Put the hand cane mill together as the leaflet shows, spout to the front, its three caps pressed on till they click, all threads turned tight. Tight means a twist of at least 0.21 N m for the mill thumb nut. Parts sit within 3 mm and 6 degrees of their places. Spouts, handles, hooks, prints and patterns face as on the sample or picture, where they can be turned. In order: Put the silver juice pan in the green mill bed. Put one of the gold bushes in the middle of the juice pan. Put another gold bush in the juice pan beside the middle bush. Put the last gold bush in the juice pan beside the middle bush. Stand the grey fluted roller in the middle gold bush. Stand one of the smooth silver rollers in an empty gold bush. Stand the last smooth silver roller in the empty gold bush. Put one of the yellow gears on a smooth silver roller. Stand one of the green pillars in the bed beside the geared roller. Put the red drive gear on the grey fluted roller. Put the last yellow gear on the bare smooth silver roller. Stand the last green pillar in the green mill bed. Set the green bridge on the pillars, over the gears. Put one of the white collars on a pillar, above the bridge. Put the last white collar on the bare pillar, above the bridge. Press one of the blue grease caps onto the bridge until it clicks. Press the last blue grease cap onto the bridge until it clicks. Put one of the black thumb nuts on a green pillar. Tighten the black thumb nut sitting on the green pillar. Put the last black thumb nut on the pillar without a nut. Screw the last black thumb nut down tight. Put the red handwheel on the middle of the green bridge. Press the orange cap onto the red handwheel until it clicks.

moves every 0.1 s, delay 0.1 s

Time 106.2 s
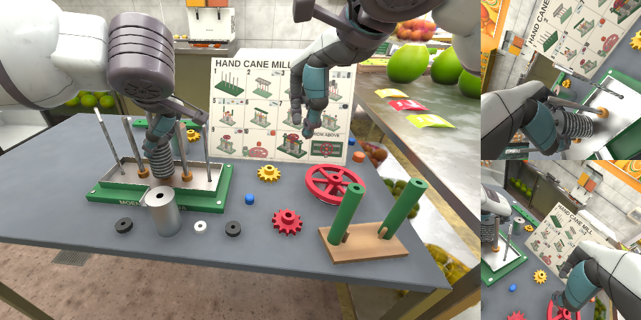C536 R531547345500600500487500599018t522531653i523585655m508554593e640525280 L451569357454588505489500401045t521475653i533409654m509411654e364504293 E508536

L501497500
hold
L500499500t500479496i499512498m500509497
Lt500493499i500504499m500503499
Lt500501500i500499500m500499500
L500498500500500500500
Li499499500m500499500
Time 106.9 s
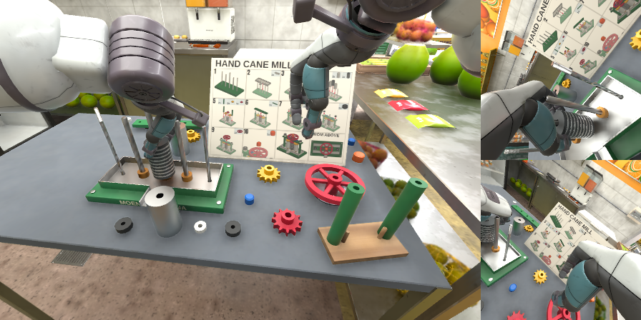C536 R531547345500600500487500599018t522531653i523585655m508554593e640525280 L451569357454588505489500401048t521478653i533408654m509410654e364504293 E507536

L501499499t500500499i500499500m500499500
Lt500502500i500497500m500497500
Lt500506500i500493500m500492500
Lt500506500m500492500
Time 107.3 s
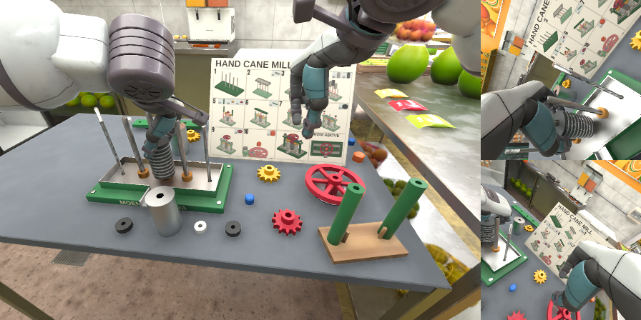C536 R531547345500600500487500599018t522531653i523585655m508554593e640525280 L451569357454588505489500401052t521479653i533405655m509408654e364504293 E507536

Lt500504500i500497500
Lt500501500i501500500
hold
hold
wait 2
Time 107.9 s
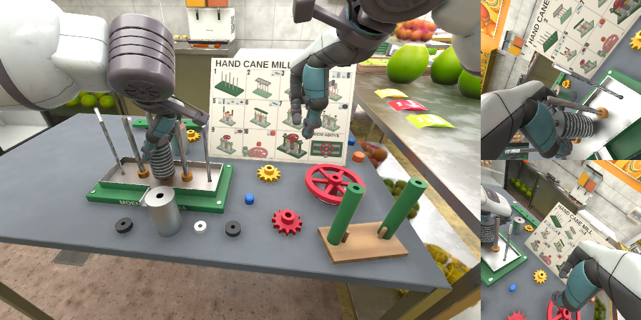C536 R531547345500600500487500599018t522531653i523585655m508554593e640525280 L451569357454588505489500401062t521484653i534401655m509401654e364504293 E507536

L499501500
L499501501
hold
hold
L500498500i500499500
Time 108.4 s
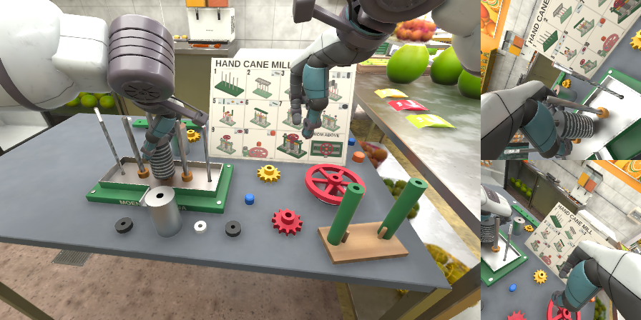C536 R531547345500600500487500599018t522531653i523585655m508554593e640525280 L450569357454588505489500401062t521484653i534401655m509401654e364504293 E507536

L500491500t500503500i500496500m500496500
L500480500t500504500i500495500
L500466502500500498500
L500454504500500495500m500498501e496489489
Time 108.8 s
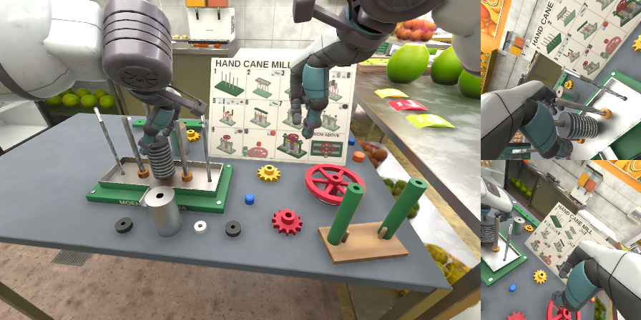C536 R531547345500600500487500599018t522531653i523585655m508554593e640525280 L451561358455589505489500401069t521487653i534397655m509397654e363500291 E507536

L499447507499499494500e495489489
L498445509499499493500e497488490
L499444511499500492500e498487490
L499447514499500492500e500488493
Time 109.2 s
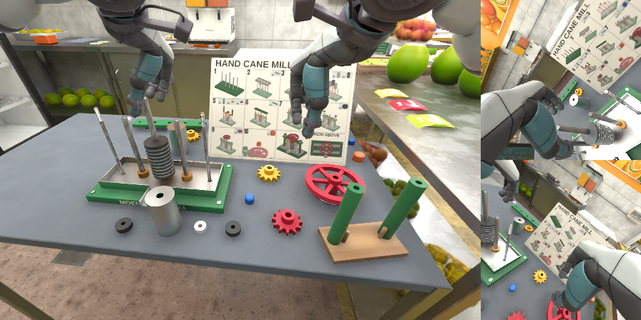C536 R531547345500600500487500599018t522531653i523585655m508554593e640525280 L451537361464593504489500401071t521488653i534396655m509396655e362495287 E507536

L498462527499499492500e504494501
L499482541500499491500e507500508
L499512544499500491500e503512511
L498534539500500492500e499519510
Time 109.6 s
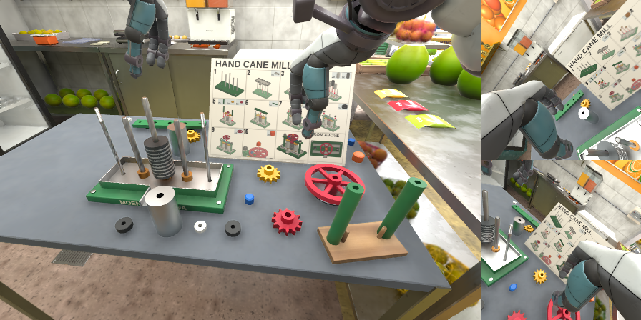C536 R531547345500600500487500599018t522531653i523585655m508554593e640525280 L451529376477597502490499401071t521488653i534396655m509396655e364495289 E507536

L497547531500499492500e495525508
L497551525500499492500e493527506
L498553522500500492500e492526504
L499554522500500492500e493525504
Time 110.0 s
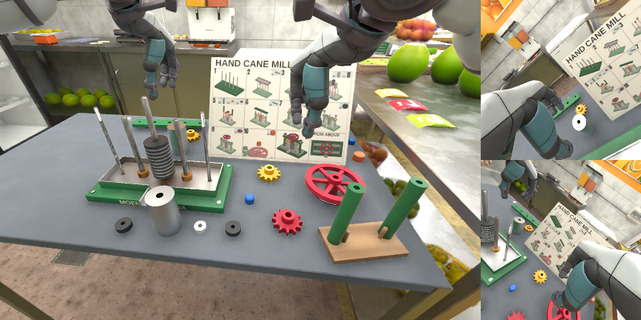C536 R531547345500600500487500599018t522531653i523585655m508554593e640525280 L450549388488599500491499400071t521488653i534396655m509396655e362505292 E507536

L499552521500500492500e496526506
L498548519500500493500e495525504
L499537514501500495500
L499524509501500496500
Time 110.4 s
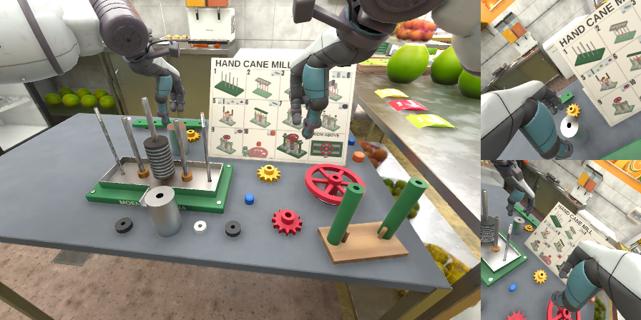C536 R531548345500600500487500599018t522531653i523585655m508554593e640525280 L450568396498600500491500400071t521488653i534396655m509396655e361515294 E508536

L500512504
hold
hold
hold
hold
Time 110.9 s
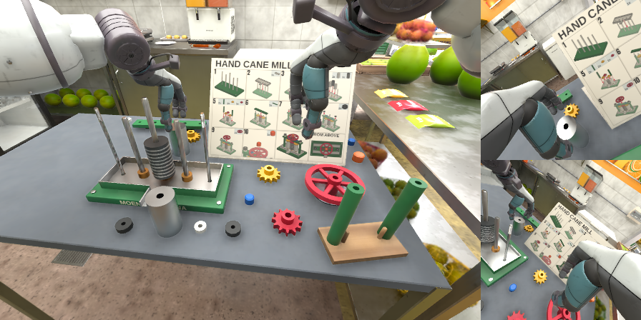C536 R531548345500600500487500599018t522531653i523585655m508554593e640525280 L450571397500600500491500400071t521488653i534396655m509396655e360516295 E507536

hold
hold
L501506500t501498500i500501500m500501500
L501511501t501492500i500503500m500503499
L501515501t500498500i500502500m500502500
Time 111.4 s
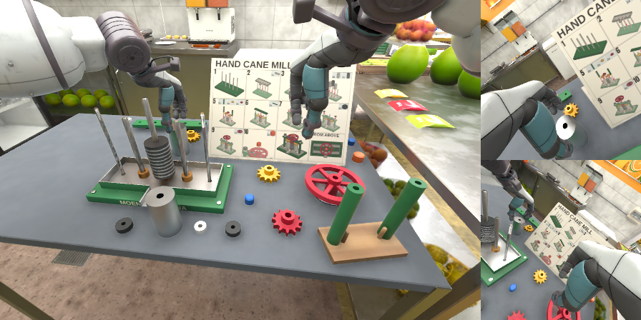C536 R531548345500600500487500599018t522531653i523585655m508554593e640525280 L451574397500600500491500400068t521486653i534397655m509397655e361517295 E507536

L501515501500499500500t500495500i500502500m500503500
L500514500t500502500m500501500
L500510500
L500505500
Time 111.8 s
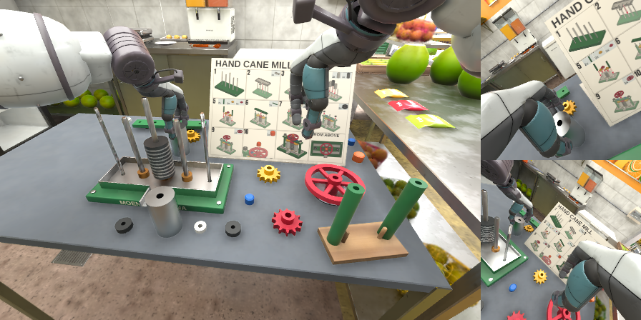C536 R531548345500600500487500599018t522531653i523585655m508554593e640525280 L451579397500600500492500400064t521484653i534399655m509399654e361518296 E508536

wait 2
Lt500498500i500502500m500502500
Lt500495500i500505500m500505500
Lt500491500i500508500m500508500
Lt500489500i500510500m500510500
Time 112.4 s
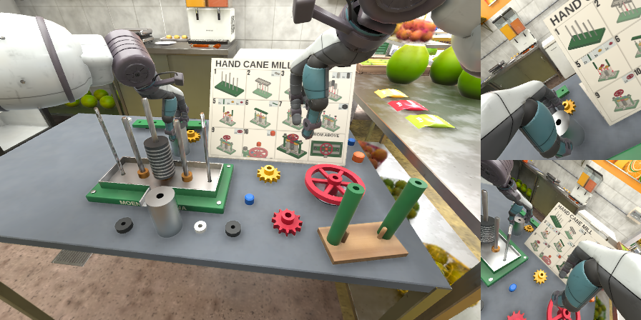C536 R531548345500600500487500599018t522531653i523585655m508554593e640525280 L451580397500600500492500400059t522482653i534402655m509402654e361518296 E507536

Lt500490500i500511500m500510500
Lt500496500i500501500m500501500
Lt501486498i499504499m500504498
L500501500t502475494i498509497m499508496
Lt502473493i498511497m499510496
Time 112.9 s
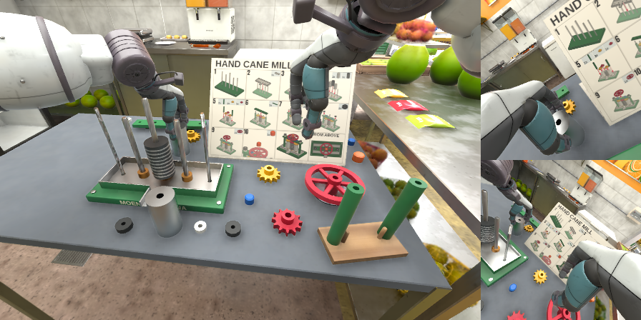C536 R531548345500600500487500599018t522531653i523585655m508554593e640525280 L451580397500600500492500400047t521476653i534408655m509409654e361519296 E507536

Lt502471493i499515497m499514496
Li499516497m500515496
hold
hold
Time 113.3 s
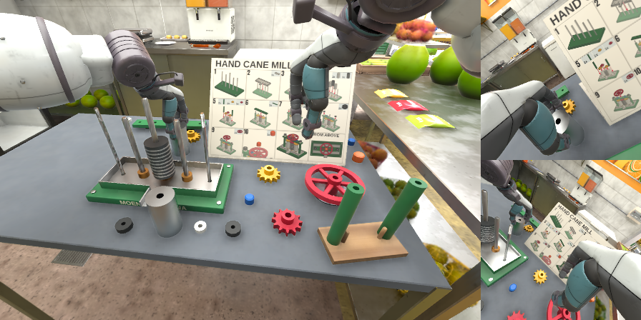C536 R531548345500600500487500599018t522531653i523585655m508554593e640525280 L451580397500600500492500400045t521475653i534409654m509409654e361518296 E507536

L500491499
L499481498e499497498
L497466492e495494493
L494452484500501500500
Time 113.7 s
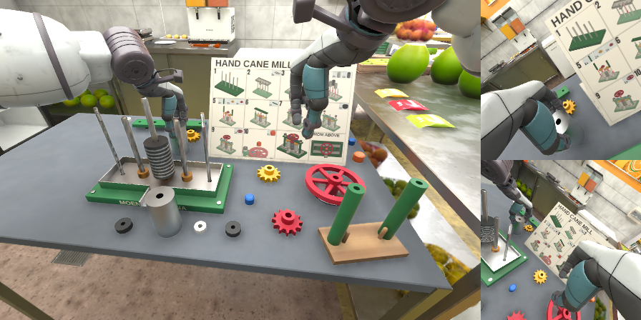C536 R531547345500600499487501599018t522531653i523585655m508554593e640524280 L450576396500600500492500400045t521475653i534409654m509409654e360517294 E507536

L491446477
L489448473
L489451473e488491482
L489451474e489493483
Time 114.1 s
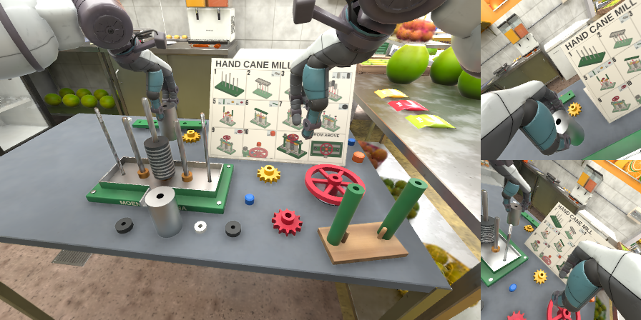C536 R531548345500600500487500599018t522531653i523585655m508554593e640525280 L446556387500600500491500400045t521475653i534409654m509409654e355512286 E507536

L489451474499501500500e491489483
L490449473
L489450471500501500500
L488455469
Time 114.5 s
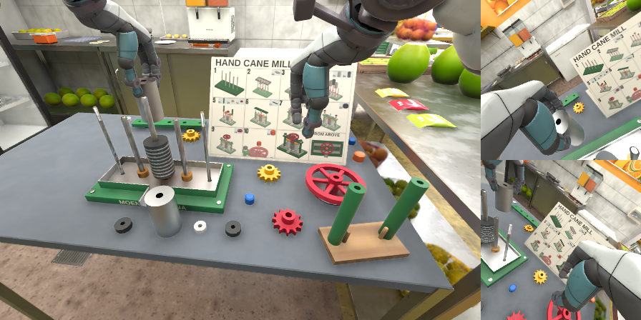C536 R531547345500600500487500599018t522531653i523585655m508554593e640524280 L442535376500600500490500401045t521475653i534409654m509409654e350507278 E507536

L486469465
L485483463499501500500e484509479
L488497472e487511484
L493505485
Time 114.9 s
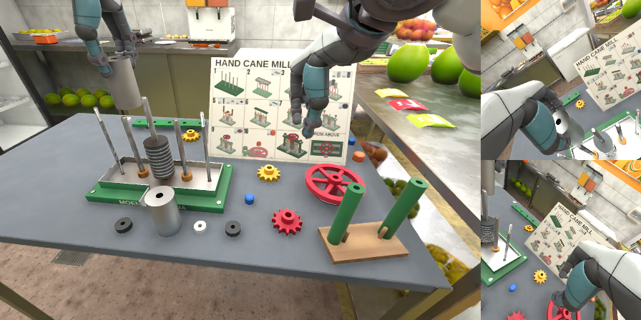C536 R531547345500600500487500599018t522531653i523585655m508554593e640525280 L436525361500600501489501401045t521475653i534409654m509410654e344509269 E508536

L498505495
hold
hold
hold
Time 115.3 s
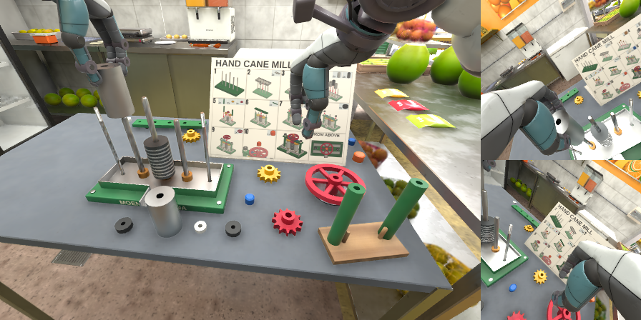C536 R531548345500600499487501599018t522531653i523585655m508554593e640525280 L435528359500600500489500401045t521475653i534409654m509409654e343510268 E508536

hold
L500497499
hold
Lt504471492
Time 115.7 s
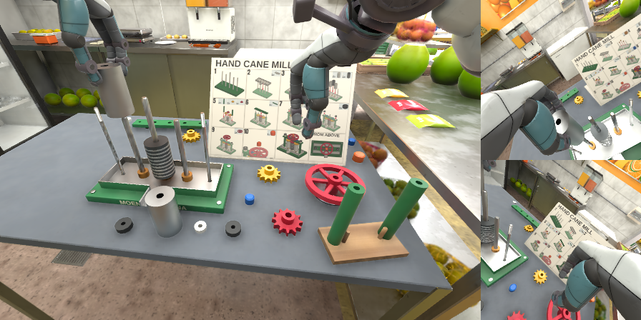C536 R531547345500600500487500599018t522531653i523585655m508554593e640525280 L435528359500600500489500401045t521475653i534409654m509409654e343510268 E507536

hold
hold
hold
hold
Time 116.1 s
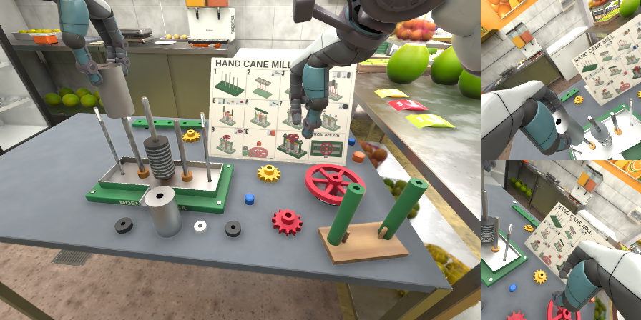C536 R531547345500600500487500599018t522531653i523585655m508554593e640525280 L435528359500600500489500401045t522475653i534409654m509409654e343510268 E507536

L500496499
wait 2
L501497499
L502499499
L502501499
L502501499500500501500
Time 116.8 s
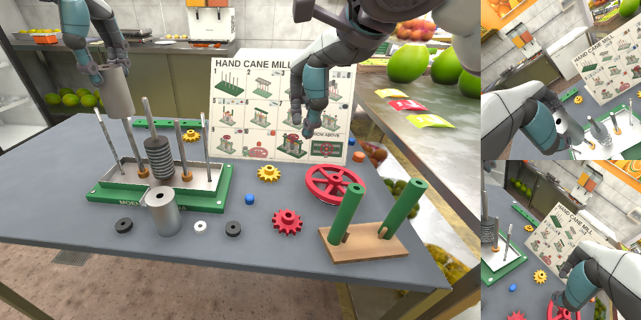C536 R531548345500600500487500599018t522531653i523585655m508554593e640525280 L435529359500600500489500401045t522475653i534409654m509409654e343510268 E507536

L501501500
L501501500
L501501499
L500501499
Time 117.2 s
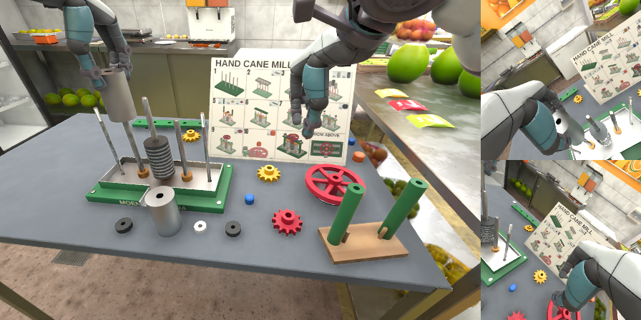C536 R531548345500600500487500599018t522531653i523585655m508554593e640525280 L436531359499600500489499401045t522475653i534409654m509410654e343511268 E508536

L500500499
hold
hold
hold
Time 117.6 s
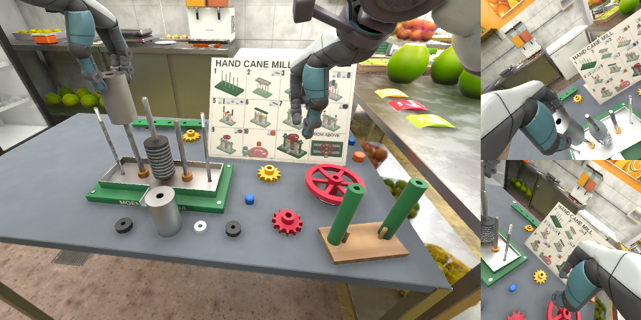C536 R531548345500600500487500599018t522531653i523585655m508554593e640525280 L436532359499600500489500401045t522475653i534409654m509410654e343511268 E507536

L500504499t502471493
L500513499
L500522499
L500526500
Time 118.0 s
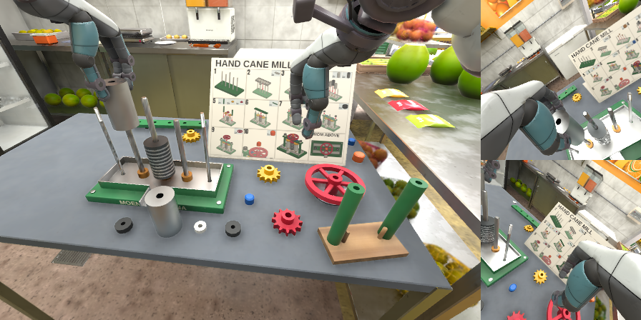C536 R531548345500600500487500599018t522531653i523585655m508554593e640525280 L435538359499600500489499401045t522475653i534409654m509410654e342513267 E507536

L500528500e494515497
L500528500
L500529499
L500528499
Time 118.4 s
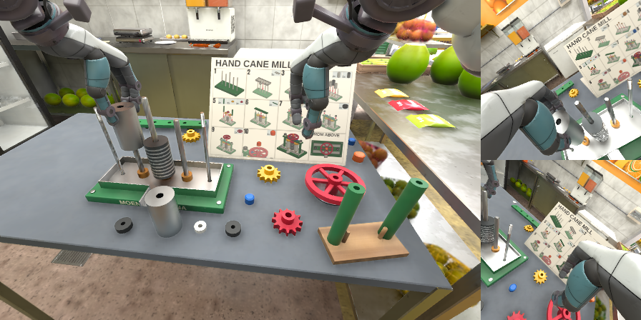C536 R531547345500600500487500599018t522531653i523585655m508554593e640525280 L435552359499600500489499401045t521475653i534409654m509410654e340519266 E507536

L500528499
L500527499
L500523500
L500518499
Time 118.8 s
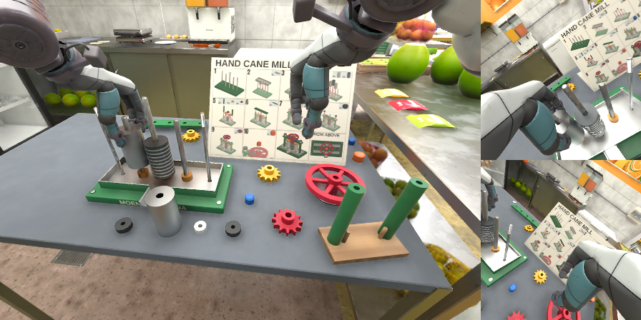C536 R531547345500600500487500599018t522531653i523585655m508554593e640525280 L435565359499600499489499401045t521475653i534409654m509410654e339522265 E508536

L501510499
L500504499
hold
hold
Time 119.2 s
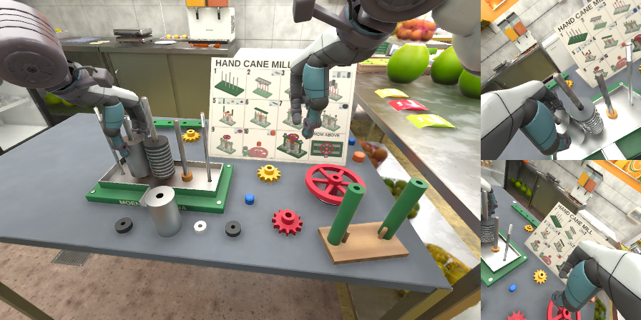C536 R531547345500600500487500599018t522531653i523585655m508554593e640525280 L435569359499600500489500401045t521475653i534409654m509410654e339523265 E507536

hold
L501499500t501485497i499507499m500507498
Lt499500500i500501500m500501500
Lt500501500i500499500m500499500
hold
Lt501500500i500499500m500499500
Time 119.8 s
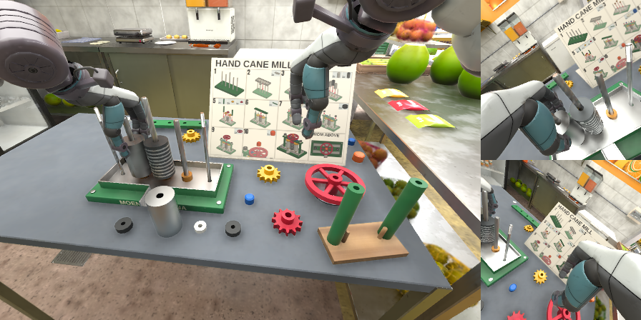C536 R531547345500600500487500599018t522531653i523585655m508554593e640525280 L435569359499600500489500401049t521478653i534408654m509408654e339523265 E508536

L500499500i500499500m500499500
Lt500504500i500495500m500495500
Lt500508500i500492500m500492500
Lt500506500i500494500m500494500
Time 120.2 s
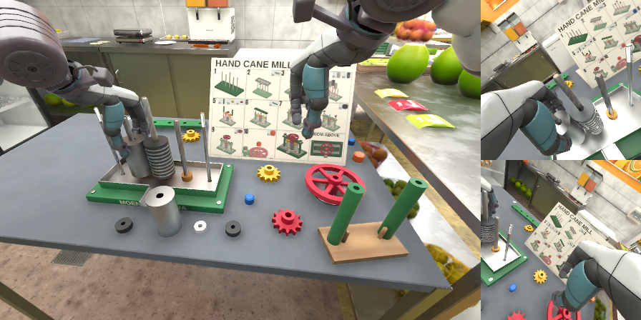C536 R531547345500600500487500599018t522531653i523585655m508554593e640525280 L436569359499600500489500401054t521480653i534405654m509405654e339523265 E507536

Lt500503500
Lt500499500i499500500
Lt500499500i500501500
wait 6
Rt500498500i500502500m500500501
Rt499489502i500513502m500501511
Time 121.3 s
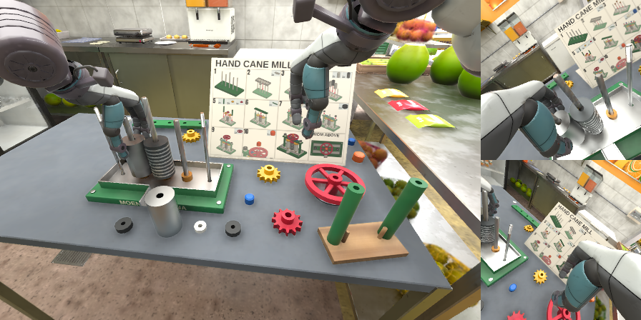C536 R531547345500600500487500599019t522531653i523585655m508554593e640525280 L436569359499600500489500401062t521483653i534401655m509401654e339523265 E507536

Rt499474502i504526502m499518541
Rt500463500i508537500m498545557
Rt501469498i509530497m500570547
Rt501479496i508519496m502552521
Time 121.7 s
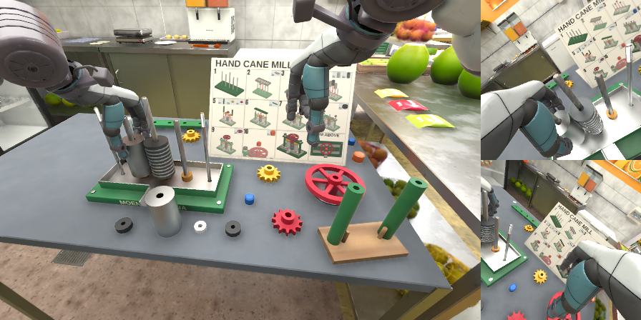C536 R531547345500600500487500599093t521496654i530623656m507595651e640525280 L435569359499600500489500401062t521483653i534401655m509401654e339523265 E507536

Ri504507498m502531502
Rm502514499
hold
hold
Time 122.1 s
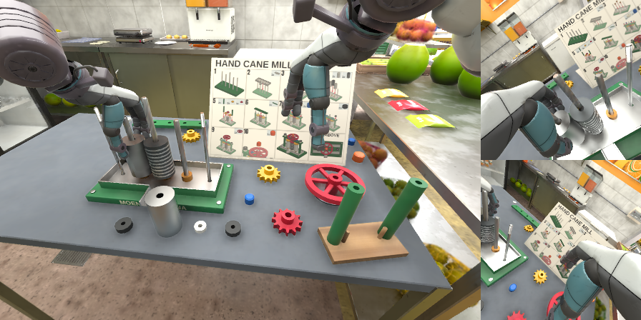C536 R531547345500600500487500599119t522487652i534629654m509629654e640525280 L435569359499600500489500401062t521483653i534401655m509401654e339523265 E507536

hold
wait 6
R494502495t500509502i500498501m500497501 L499492500
R487504489t500512502i500494501m500493501 L496483501
R478507481t500514501i500491501m500490500 L483478502501502500500e495504490
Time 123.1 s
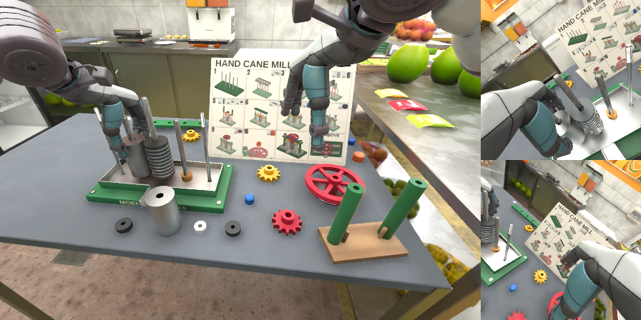C536 R530548343500600500487500599118t522491653i534628654m509628655e638525281 L435566359499600500489500401062t521483653i534401655m509401654e339522265 E507536

R470509474t500512500i500490500m500489500 L468479503500504500500
R464510469500499500500t500511500i500490500m500489500e482494517 L455484504500505500500
R461511469t499506500i500490500m500489500e478492520 L449488505500506500500
R460512470500499500500t500507500i500490500m500489500e471493524 L447490505500506500500
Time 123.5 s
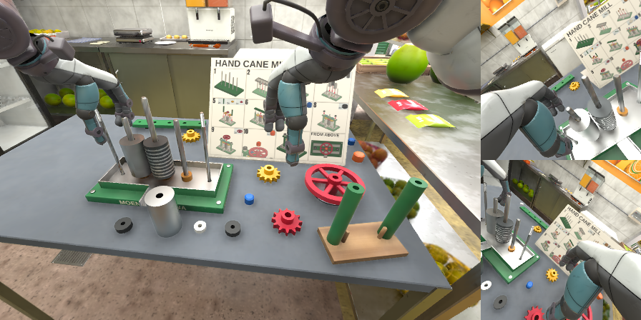C536 R517552332500600500486500599089t522506653i533615655m509615655e631522288 L421558361499600500483500402062t521483653i534401655m509401654e334527255 E507536

R459514473t500502500i500496500m500501500e466495527 L447490506500506500500
R456514478500499500500t500506500i500501500m500501500e460495529 L447490506500506500500
R454515482t499500500i500499500m500498500e457497530 L447491505500506500500
R453515487499498500500t500502500i500496500e455498528 L447490506500506500500
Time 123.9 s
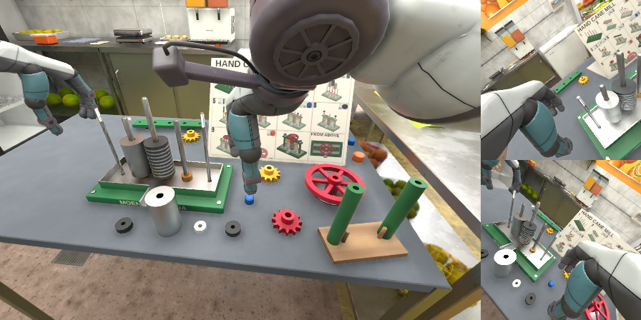C536 R498558321500600501485499599079t521511653i533610655m509611655e614520301 L398554363500600500473500404062t521483653i534401655m509401654e330533245 E508536

R452516492i500496500m500495500e451501527 L448490506500506500500
R452516500i500496500m500496500e451504525 L451491505500506500500
R453517506500499500500t500503500i500499500m500498500e452504521 L456492504500505501500
R457516510t500509500i500497500m500496499e458506517 L467493503500503501500
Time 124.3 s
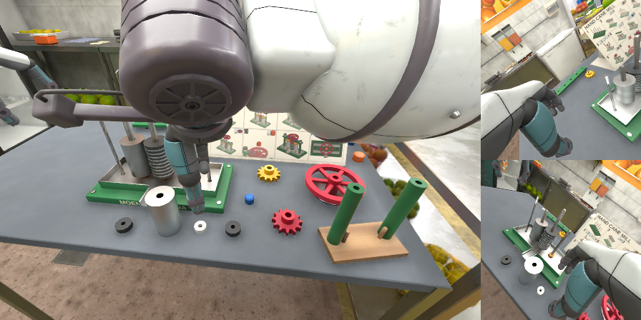C536 R477565319501600500484500599073t521512653i533605655m509605655e593521312 L376550365501600500464501407062t521483653i534401655m509401654e329535241 E508536

R462514512t499500500i500499500m500499500e463506513 L479495502500502500500
R472510511t500498500 L490498501
R482506508501499501500
R492503504 L501500500500500501500
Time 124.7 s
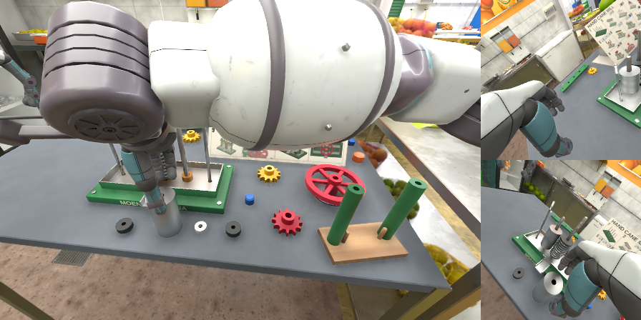C536 R462571323501600500483501599070t521514653i533604655m509603655e580524316 L368549366501600500462501408062t521483653i534401655m509401654e330535241 E507536

hold
R501500500
hold
hold
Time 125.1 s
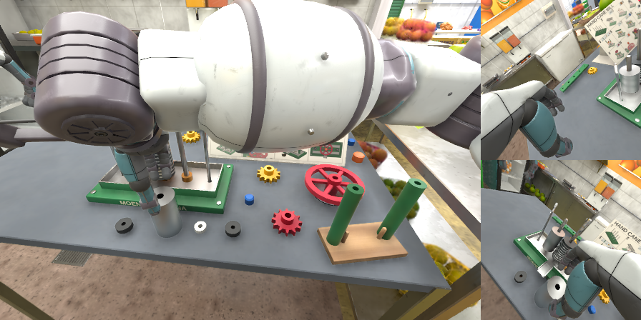C536 R461571324500600500483500598070t521513653i533604655m509604655e580524316 L368548366500600500462500408062t521483653i534401655m509401654e329535241 E508536

hold
hold
R500508499t500502500i500497500m500498500
R500516498t500503500i500499500
R500518498499500501500t500501500
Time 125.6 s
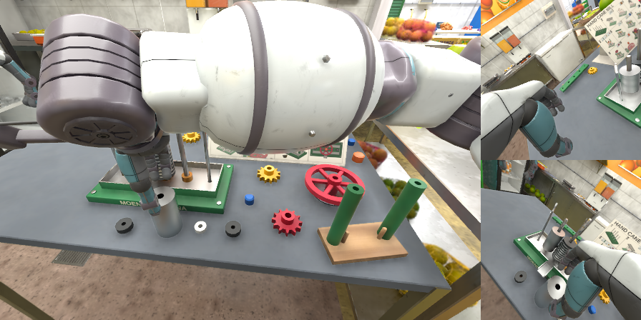C536 R461574324500600500483500598069t521514653i533603655m509603655e580526316 L368548366500600501462501408062t521483653i534401655m509401654e329535241 E507536

R500514500t500501500i500499500
R501508500500500500500
hold
hold
